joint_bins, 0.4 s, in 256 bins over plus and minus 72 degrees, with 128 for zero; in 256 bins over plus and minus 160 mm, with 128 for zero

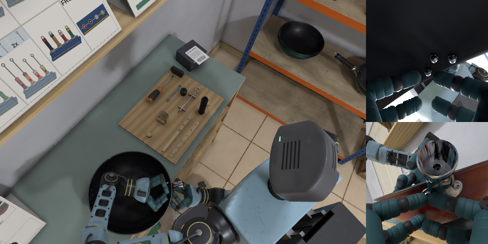R joints -29 -6 -42 88 139 -39 -54, 262 193 62, 53 79 32, 84 -44 -32, 0, tips 19 -7 109, 19 9 109, -19 1 108, -19 -8 119. L joints 70 68 -107 101 -28 87 -67, 254 190 96, -66 -73 -19, 54 -64 55, 12, tips 19 14 109, 19 -14 109, -19 -14 109, -19 14 109. Torso joints 726. Base. Camera 105 348 1090, 32 -34 -88, -60 -80 9

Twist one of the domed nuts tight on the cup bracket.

128 128 128 128 128 128 128 0 128 128 128 128 128 128 128 128 128 128 128 128 133 138 122 138 133 109 208 29 128 128 128 128 128 128 128 128 128 128 128 128 128 128 128 128
